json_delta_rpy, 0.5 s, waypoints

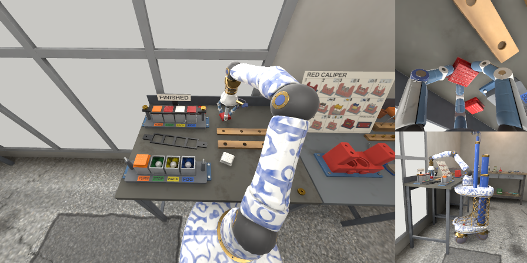R 591 -6 903, 0 -1 -100, -26 97 -1, 44, tips 0 -25 145, 30 14 147, -29 14 147. Base. Head 0 50. Camera 17 151 1440, 64 0 -77, 0 -100 0

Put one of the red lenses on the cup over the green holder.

{"arm": {"position": {"x": -60.6, "y": 60.7, "z": 69.3}, "rotation": {"roll": 0.5, "pitch": -0.2, "yaw": -3.0}, "grip": 0.18, "thumb": {"thumb_x": 0.0, "thumb_y": 6.6, "thumb_z": -3.1}, "index": {"index_x": -19.1, "index_y": -7.0, "index_z": -6.9}, "middle": {"middle_x": 18.7, "middle_y": -7.4, "middle_z": -6.9}}, "base": {"forward": -0.1, "left": -0.2, "turn_left": 0.0}}
